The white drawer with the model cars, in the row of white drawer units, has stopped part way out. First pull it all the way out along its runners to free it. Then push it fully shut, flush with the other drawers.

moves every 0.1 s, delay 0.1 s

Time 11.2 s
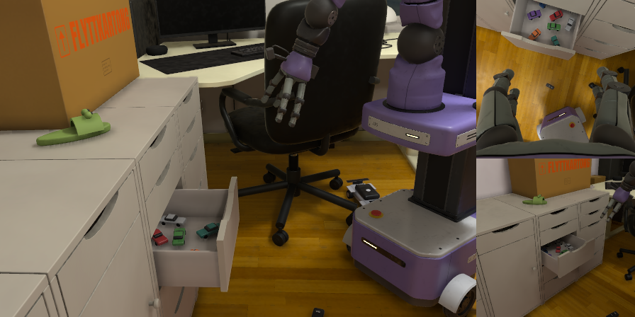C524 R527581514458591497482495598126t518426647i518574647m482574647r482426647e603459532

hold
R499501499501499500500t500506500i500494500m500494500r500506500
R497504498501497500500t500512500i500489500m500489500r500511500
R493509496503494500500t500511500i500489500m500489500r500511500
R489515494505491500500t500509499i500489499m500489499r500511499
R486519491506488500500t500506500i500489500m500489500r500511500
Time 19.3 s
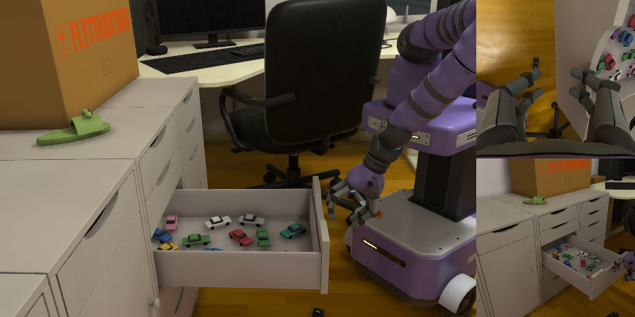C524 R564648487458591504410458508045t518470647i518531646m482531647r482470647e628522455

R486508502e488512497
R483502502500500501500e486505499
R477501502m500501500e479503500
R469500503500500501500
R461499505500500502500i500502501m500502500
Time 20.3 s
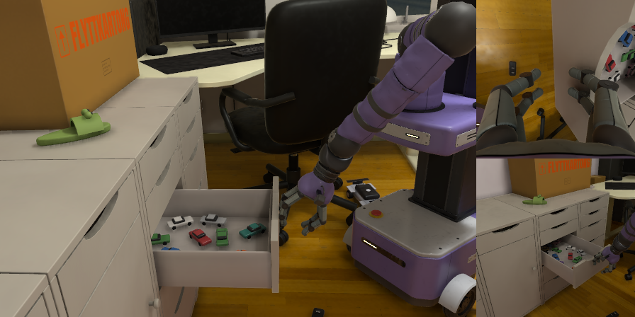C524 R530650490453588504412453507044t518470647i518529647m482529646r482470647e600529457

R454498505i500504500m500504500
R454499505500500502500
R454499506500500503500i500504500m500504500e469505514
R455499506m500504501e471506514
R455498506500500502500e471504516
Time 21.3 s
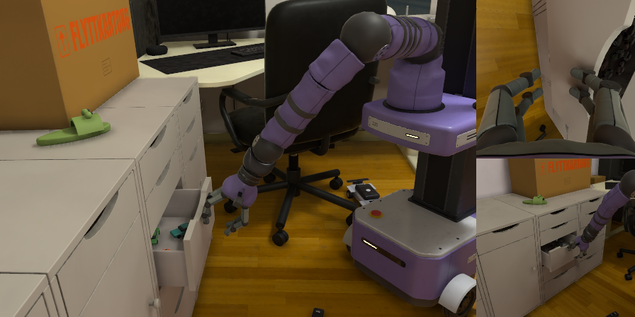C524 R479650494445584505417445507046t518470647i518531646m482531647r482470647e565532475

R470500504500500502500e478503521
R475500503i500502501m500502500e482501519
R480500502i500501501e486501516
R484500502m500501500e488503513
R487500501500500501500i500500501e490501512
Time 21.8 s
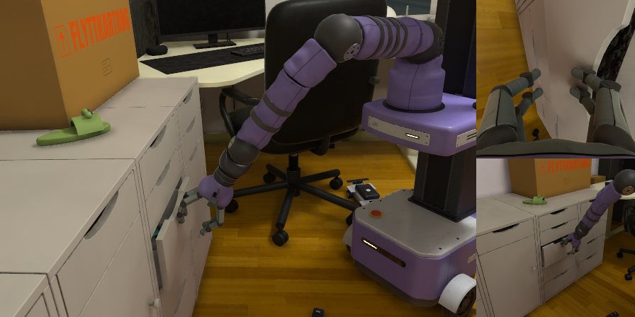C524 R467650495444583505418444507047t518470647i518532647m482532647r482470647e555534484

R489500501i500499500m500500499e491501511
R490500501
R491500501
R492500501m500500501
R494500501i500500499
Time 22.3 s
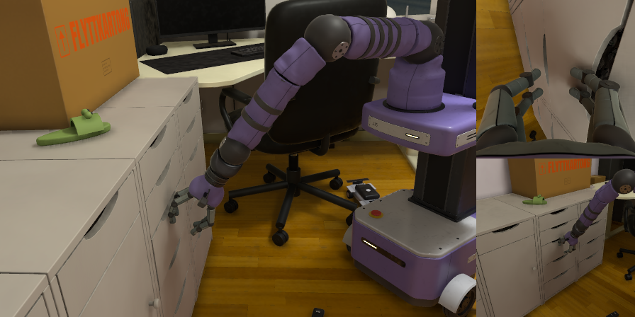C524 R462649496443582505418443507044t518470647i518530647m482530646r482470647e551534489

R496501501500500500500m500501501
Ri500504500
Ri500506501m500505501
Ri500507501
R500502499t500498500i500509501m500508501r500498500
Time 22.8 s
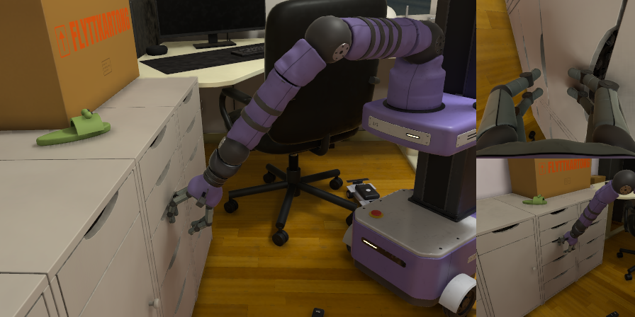C524 R462649496442581505419442507042t518470647i518528646m482528647r482469647e552535488

R504502500t500492500i500516500m500515500r500492500
R510501500499499497500t500487500i500523500m500522499r500487500
R522497499499499496500t500483500i500528498m500528498r500483500
R533491496500500495500t500482500i500530497m500524498r500482500
R541485493500500495500t500482500i500519499m500516500r500481500
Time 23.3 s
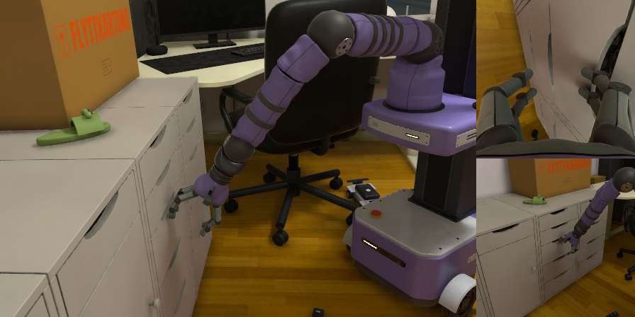C524 R470648495446584505416446507090t518451647i518557645m482556646r482453647e555529485

R543479494499500495500t500483500i500511501m500511501r500481500
R540476495499500495500t500482500i500508502m500511501r500481500
R532476496500500495500t500489500i500507501m500510500r500485499
R522481497t500494500
R514488499500500498500t500496499m500503500
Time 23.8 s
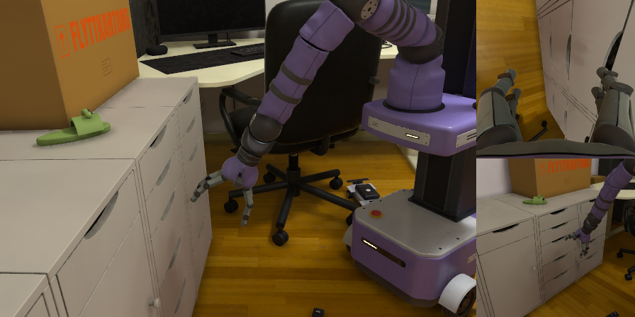C524 R489636493452588504413452507126t518429647i518574646m482573646r482427646e565511483

R507495500
Rt500498500
hold
hold
hold
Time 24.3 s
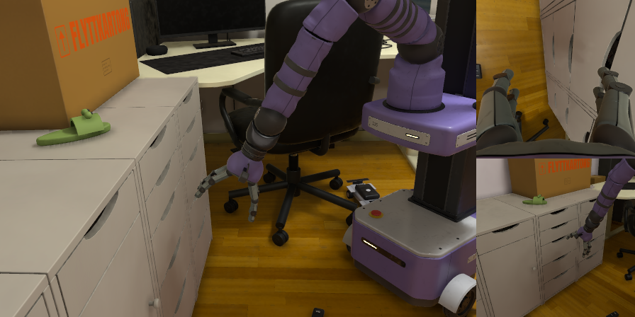C524 R491635493453588504412453507126t518426647i518575646m482574646r482426646e565509484

hold
hold
hold
hold
hold
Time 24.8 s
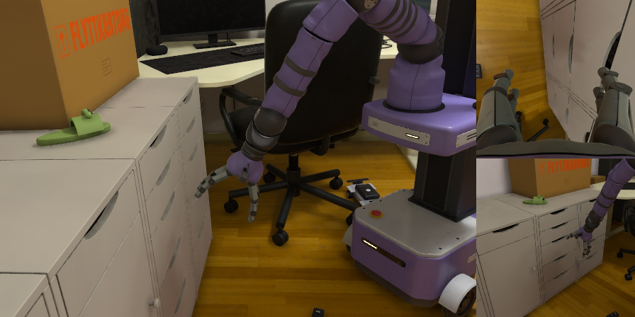C524 R491635493453588504412453507126t518426647i518575646m482574646r482426646e565509484

hold
hold
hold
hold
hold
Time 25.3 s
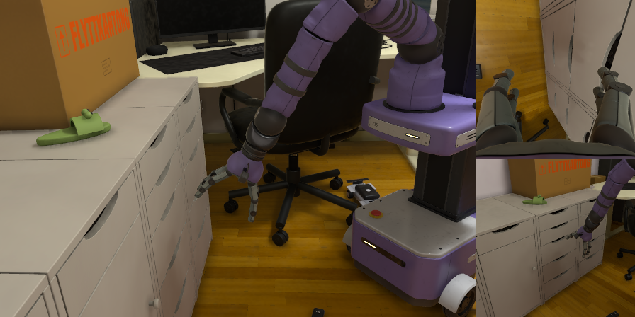C524 R491635493453588504412453507126t518426647i518575646m482574646r482426646e565509484

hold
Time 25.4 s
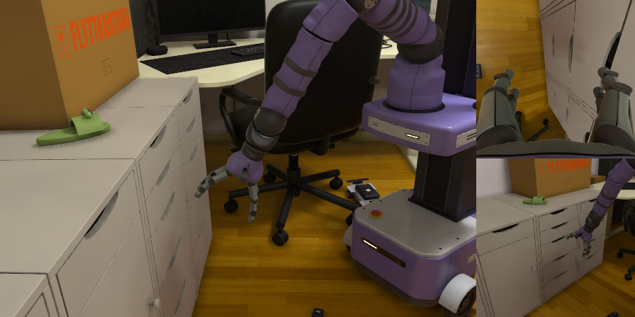C524 R491635493453588504412453507126t518426647i518575646m482574646r482426646e565509484

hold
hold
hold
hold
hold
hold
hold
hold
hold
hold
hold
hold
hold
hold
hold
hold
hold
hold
R500499500
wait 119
done
